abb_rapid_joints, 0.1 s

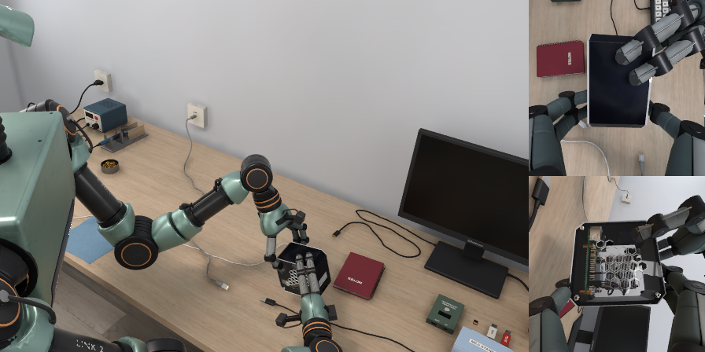R joints 35 -12 42 82 -71 -119, 612 114 123, 17 99 -3, -26 8 96, 98, tips 0 -58 146, 12 57 147, -12 57 147. L joints 23 -4 104 10 -105 49, 580 164 143, 36 -24 -90, -71 -70 -10, 59, tips 0 39 141, 12 -37 137, -12 -37 140. Torso joints 662. Camera 318 -655 915, 19 82 -54, 98 -19 5
T_ROB_R: MoveAbsJ [34.7,-12.2,41.8,82.3,-71.1,-118.7], vmax, fine, tool0;
T_ROB_R: g_MoveTo 98.4;
T_ROB_R: Set_thumb [0.0,-58.4,145.7];
T_ROB_R: Set_index [11.5,57.2,146.8];
T_ROB_R: Set_middle [-11.5,56.8,146.8];
T_ROB_L: MoveAbsJ [23.3,-3.9,103.9,10.2,-105.3,49.0], vmax, fine, tool0;
T_ROB_L: g_MoveTo 59.4;
T_ROB_L: Set_thumb [0.0,39.2,141.1];
T_ROB_L: Set_index [11.5,-37.2,137.4];
T_ROB_L: Set_middle [-11.5,-37.4,140.2];
Set_torso [662.1];

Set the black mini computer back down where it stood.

T_ROB_R: MoveAbsJ [35.0,-12.1,41.2,82.5,-71.1,-119.0], vmax, fine, tool0;
T_ROB_R: g_MoveTo 83.5;
T_ROB_R: Set_thumb [0.0,-32.4,145.7];
T_ROB_R: Set_index [11.5,36.2,146.8];
T_ROB_R: Set_middle [-11.5,34.8,146.8];
T_ROB_L: MoveAbsJ [22.9,-4.2,104.3,9.3,-104.8,48.8], vmax, fine, tool0;
T_ROB_L: g_MoveTo 44.8;
T_ROB_L: Set_thumb [0.0,10.4,131.4];
T_ROB_L: Set_index [11.5,-14.3,129.5];
T_ROB_L: Set_middle [-11.5,-16.4,135.2];
